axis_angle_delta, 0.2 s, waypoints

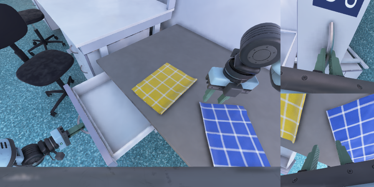R 436 -257 901, 0 0 -100, -17 -99 0, 40. L 429 296 659, 69 -68 -26, -17 20 -96, 10. Base. Head 0 54. Camera 198 -1 1266, 58 0 -81, 0 -100 0

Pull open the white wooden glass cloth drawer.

right position: 0.1 0.0 0.0
left position: -0.5 1.2 0.0; rotation: -0.34 0.36 0.87 1.1; gripper: 0.0
base: 0.0 0.0 0.0
head: 0.0 -0.3
